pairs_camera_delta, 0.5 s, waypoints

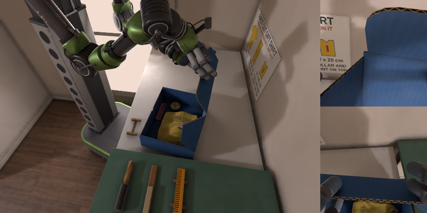R 157 -129 579, 68 62 38, -20 67 -72, 78, tips 0 -48 145, 12 47 147, -12 47 147. L 199 -166 716, 96 29 1, -22 74 -63, 126, tips 0 73 145, 12 -71 147, -12 -71 147. Base. Camera 730, -2 -65 -76

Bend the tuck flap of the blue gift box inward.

R: position x=-2 y=+4 z=+5 rotation rx=-0.7 ry=-0.4 rz=+0.2 grip=+3 thumb thumb_x=+0 thumb_y=-3 thumb_z=+1 index index_x=+0 index_y=+0 index_z=+0 middle middle_x=+0 middle_y=+0 middle_z=+0 | L: position x=+2 y=+1 z=+1 rotation rx=+0.4 ry=-0.4 rz=-0.4 grip=-2 thumb thumb_x=+0 thumb_y=-1 thumb_z=+0 index index_x=+0 index_y=+0 index_z=+0 middle middle_x=+0 middle_y=+0 middle_z=+0 | base forward=+0 left=+0 turn_left=+0.0
